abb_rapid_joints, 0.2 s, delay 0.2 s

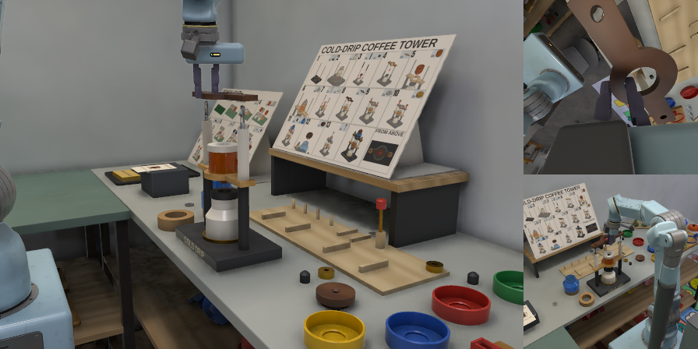R joints 16 3 11 103 -16 85 -102, 451 -10 1112, 5 14 -99, 94 -34 0, 19. Torso joints 441. Camera 115 -840 1146, 48 85 -21, 87 -49 0
MoveAbsJ [15.6,3.3,10.5,103.1,-16.4,85.0,-102.0], vmax, fine, tool0;
g_MoveTo 18.6;
Set_torso [441.4];

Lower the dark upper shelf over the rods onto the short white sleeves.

MoveAbsJ [15.3,3.4,10.3,104.6,-15.5,82.4,-97.3], vmax, fine, tool0;
g_MoveTo 9.0;
